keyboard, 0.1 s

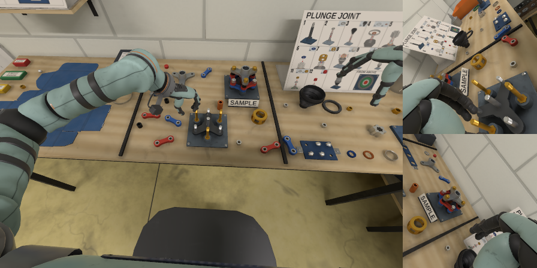R 362 265 288, 0 100 0, -29 0 96, 81, tips 13 -10 103, 18 89 104, 3 90 105. L -46 405 336, 1 100 1, -90 1 -44, 27, tips 12 -20 104, 17 -59 105, 4 -59 105. Base. Camera 543, -1 86 52, 100 1 0

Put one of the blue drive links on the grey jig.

L> a17 f6 w12 q7
